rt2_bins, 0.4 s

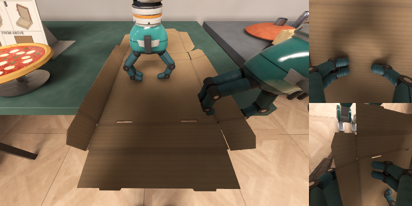R 317 -136 25, 1 38 -92, 1 92 38, 52, tips 0 -38 132, 12 31 131, -12 30 131. L 461 13 6, 1 0 -100, -1 -100 0, 44, tips 0 31 129, 12 -31 131, -12 -31 131. Base. Head 0 50. Camera 183 0 217, 64 0 -76, 0 -100 0

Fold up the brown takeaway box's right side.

0 136 151 138 112 128 128 182 128 132 127 128 128 128 128 128 128 128 128 128 128 128 128 157 128 128 128 128 128 128 128 128 128 128 128 128 128 128
